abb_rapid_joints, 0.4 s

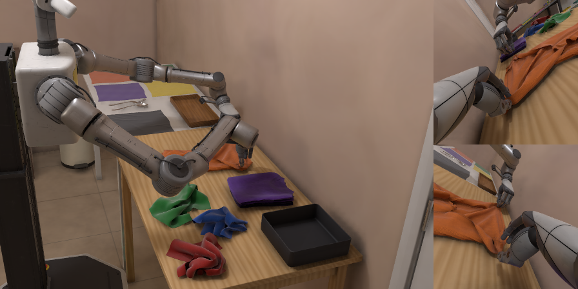R joints 48 32 -41 86 74 -55 -24, 724 -52 843, 9 20 -98, 39 89 22, 28, tips 15 29 134, 25 73 136, 6 73 135, -11 74 131. L joints 57 41 -50 55 117 -61 -72, 760 222 809, 6 -25 -97, -23 94 -26, 0, tips 18 -45 132, 24 -61 135, 6 -60 135, -11 -57 132. Torso joints 698. Base. Camera 145 -1669 1747, 25 86 -44, 96 -26 4
T_ROB_R: MoveAbsJ [48.4,31.6,-41.5,85.7,73.8,-54.9,-24.1], vmax, fine, tool0;
T_ROB_R: g_MoveTo 28.2;
T_ROB_R: Set_thumb [14.9,28.6,134.4];
T_ROB_R: Set_index [24.6,72.9,135.7];
T_ROB_R: Set_middle [6.1,72.9,135.4];
T_ROB_R: Set_ring [-11.4,73.5,131.4];
T_ROB_L: MoveAbsJ [57.4,41.2,-49.7,54.7,116.6,-61.5,-71.9], vmax, fine, tool0;
T_ROB_L: g_MoveTo 0.0;
T_ROB_L: Set_thumb [17.9,-45.4,131.9];
T_ROB_L: Set_index [24.1,-60.9,134.9];
T_ROB_L: Set_middle [6.5,-59.9,134.6];
T_ROB_L: Set_ring [-10.9,-56.6,131.7];
Set_torso [697.8];
Set_base [0.0,0.0,0.0];

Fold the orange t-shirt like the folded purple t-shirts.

T_ROB_R: MoveAbsJ [47.1,30.5,-43.1,89.8,58.2,-55.0,-5.0], vmax, fine, tool0;
T_ROB_R: g_MoveTo 30.3;
T_ROB_R: Set_thumb [15.3,28.1,134.5];
T_ROB_R: Set_index [24.6,73.6,135.8];
T_ROB_R: Set_middle [6.1,73.5,135.4];
T_ROB_R: Set_ring [-11.4,74.5,131.3];
T_ROB_L: Set_thumb [17.9,-54.8,128.4];
T_ROB_L: Set_index [23.0,-53.1,132.1];
T_ROB_L: Set_middle [6.1,-57.8,133.1];
T_ROB_L: Set_ring [-10.9,-57.2,131.7];
Set_base [0.2,-0.1,0.0];
